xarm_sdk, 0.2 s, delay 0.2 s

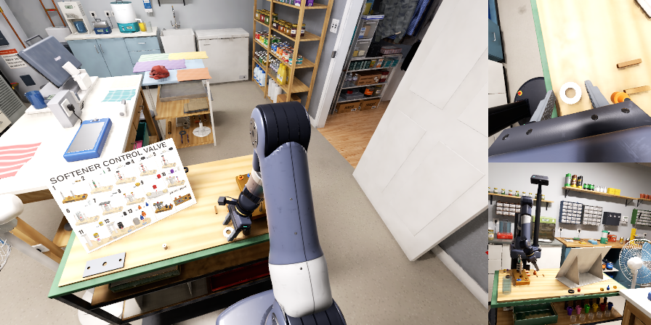R 423 90 34, -3 47 -88, 100 6 0, 60. Base. Camera 22 132 759, 71 -19 -68, -25 -97 0
arm.set_servo_cartesian([423.5, 89.8, 34.3, -179.7, -27.9, 93.4])
arm.set_gripper_position(462)
base.move(0.0, 0.0, 0.0)

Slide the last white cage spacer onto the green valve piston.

arm.set_servo_cartesian([422.5, 89.4, 29.6, -179.8, -28.0, 93.5])
base.move(0.0, 0.1, 0.0)
